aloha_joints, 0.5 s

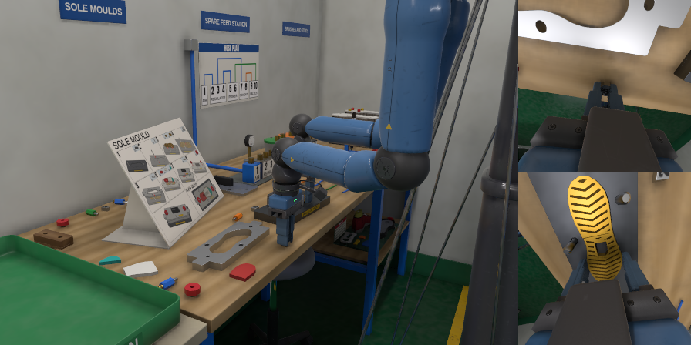R joints -6 3 90 0 -92 -78, 453 -178 38, 0 0 -100, 99 -11 0, 60. L joints -23 -8 98 0 -90 23, 361 99 20, 0 0 -100, 0 -100 0, 15. Torso joints 831. Base. Camera -97 1017 477, 49 -83 -27, -86 -51 1
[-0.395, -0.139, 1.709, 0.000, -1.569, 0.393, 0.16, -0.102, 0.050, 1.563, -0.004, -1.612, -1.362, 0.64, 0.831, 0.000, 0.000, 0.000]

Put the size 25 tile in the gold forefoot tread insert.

[-0.395, -0.139, 1.708, 0.000, -1.569, 0.392, 0.06, -0.102, 0.052, 1.561, -0.004, -1.613, -1.363, 0.80, 0.831, 0.000, 0.000, 0.000]
